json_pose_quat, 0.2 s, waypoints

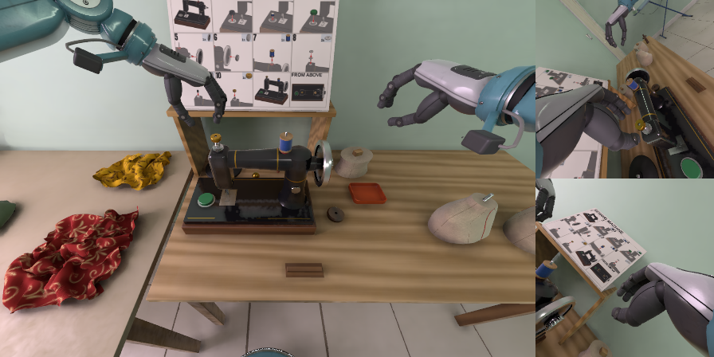R 532 -236 368, 55 18 -81, 77 25 58, 22, tips 15 28 124, 23 65 126, 7 65 125. L 563 139 337, 6 -6 -100, -25 96 -7, 38, tips 15 -21 124, 24 -74 125, 6 -73 125. Base. Head 0 46. Camera 183 0 542, 70 0 -72, 0 -100 0
{"right": {"position": [0.532, -0.236, 0.368], "rotation": [0.178, 0.559, 0.771, 0.247], "gripper": 0.022, "thumb": [0.015, 0.028, 0.124], "index": [0.023, 0.065, 0.126], "middle": [0.007, 0.065, 0.125]}, "left": {"position": [0.563, 0.139, 0.337], "rotation": [0.025, -0.129, 0.991, -0.031], "gripper": 0.038, "thumb": [0.015, -0.021, 0.124], "index": [0.024, -0.074, 0.125], "middle": [0.006, -0.073, 0.125]}, "base": [0.000, 0.000, 0.000], "head": [0.001, 0.799]}

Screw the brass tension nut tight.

{"right": {"rotation": [0.178, 0.560, 0.771, 0.247]}, "left": {"position": [0.560, 0.153, 0.341], "rotation": [0.049, -0.197, 0.977, -0.067], "thumb": [0.015, -0.020, 0.124]}}
